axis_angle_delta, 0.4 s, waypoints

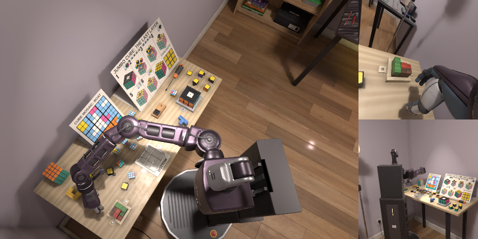R 534 -28 80, -1 0 -100, -23 97 1, 48, tips 13 9 105, 20 70 105, 5 71 105, -8 34 55, -18 33 50. Base. Camera 283 111 1239, -12 -39 -91, -99 11 8

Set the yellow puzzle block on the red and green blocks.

position: 7.6 -2.8 -0.6; rotation: -0.01 -0.02 -1.00 33.3; gripper: 5.0; thumb: -0.1 -0.2 0.0; index: 0.0 0.0 0.0; middle: 0.0 0.0 0.0; ring: -0.1 0.0 0.0; little: 0.0 0.0 0.0
base: 0.0 0.0 0.0
